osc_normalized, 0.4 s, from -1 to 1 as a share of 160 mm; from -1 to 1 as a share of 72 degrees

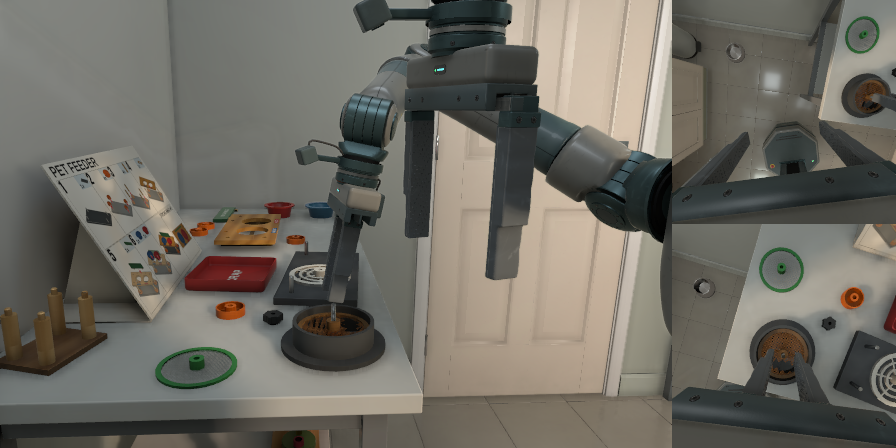R 570 -316 96, 19 -3 -98, -15 -99 0, 37. L 562 -12 248, 0 0 -100, 0 -100 0, 128. Camera 816 370 366, -33 -92 -22, -94 34 1

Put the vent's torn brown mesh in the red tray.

[0.005, 0.001, -0.046, 0.000, 0.000, 0.000, 0.43, 0.000, 0.000, 0.000, 0.000, 0.000, 0.000, -1.00]
